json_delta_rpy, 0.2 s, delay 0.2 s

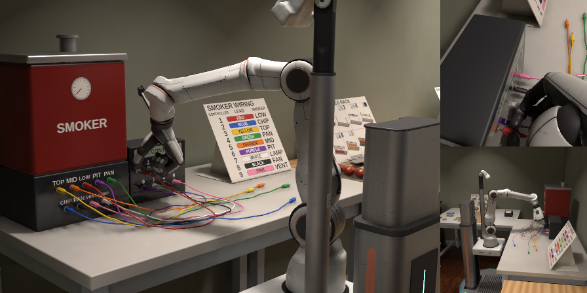R 628 120 99, 49 38 -79, -2 -90 -44, 0, tips 23 53 155, 26 79 157, 10 64 89, -14 61 80, -31 59 72. Base. Camera -844 1197 522, 71 -68 -18, -69 -72 0

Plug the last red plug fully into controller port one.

{"arm": {"position": {"x": -5.0, "y": 0.8, "z": -1.5}, "grip": 0.02, "thumb": {"thumb_x": -0.6, "thumb_y": -2.4, "thumb_z": 0.2}, "index": {"index_x": -0.2, "index_y": 2.2, "index_z": 0.2}}}
